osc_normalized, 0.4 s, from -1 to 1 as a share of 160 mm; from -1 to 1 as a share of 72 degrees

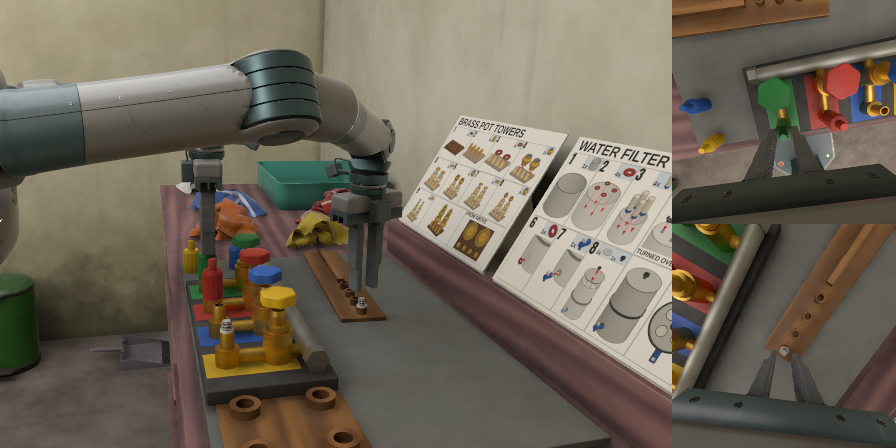R 710 -59 900, 0 0 -100, 93 36 0, 28. L 446 71 945, 0 0 -100, -5 -100 0, 28. Base. Camera 344 -1045 1277, 29 92 -25, 96 -29 4

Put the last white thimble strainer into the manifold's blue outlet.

[0.000, 0.000, 0.000, 0.000, 0.000, 0.000, 0.56, 0.016, 0.041, 0.167, 0.000, 0.000, 0.000, 0.56, 0.000, 0.000, 0.000]
